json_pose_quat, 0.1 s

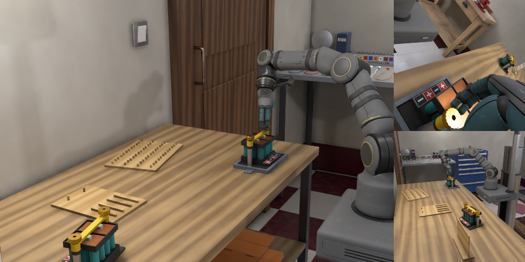R 452 -152 105, 0 0 -100, -22 98 0, 30, tips 12 18 104, 20 61 106, 5 61 105. Base. Camera -134 1259 573, 49 -82 -30, -86 -51 -3
{"arm": {"position": [0.452, -0.152, 0.105], "rotation": [0.001, -0.111, 0.994, 0.001], "gripper": 0.030, "thumb": [0.012, 0.018, 0.104], "index": [0.020, 0.061, 0.106], "middle": [0.005, 0.061, 0.105]}, "base": [0.000, 0.000, 0.000]}

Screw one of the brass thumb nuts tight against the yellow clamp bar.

{"arm": {"rotation": [0.002, -0.121, 0.993, -0.001], "gripper": 0.031}}
